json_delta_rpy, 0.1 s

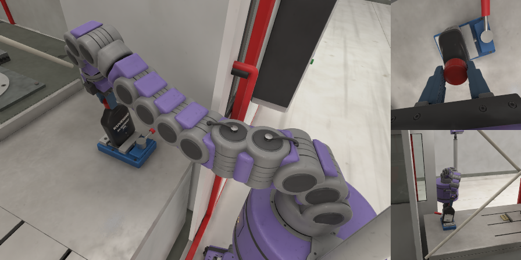R 734 -84 1167, 0 -21 -98, -99 17 -4, 38. Base. Camera 214 417 1697, 24 -68 -69, -91 -41 9

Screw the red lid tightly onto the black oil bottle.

{"arm": {"position": {"x": 0.3, "y": -0.4, "z": -0.3}, "rotation": {"roll": 0.2, "pitch": -1.9, "yaw": -9.0}, "grip": 0.00}}
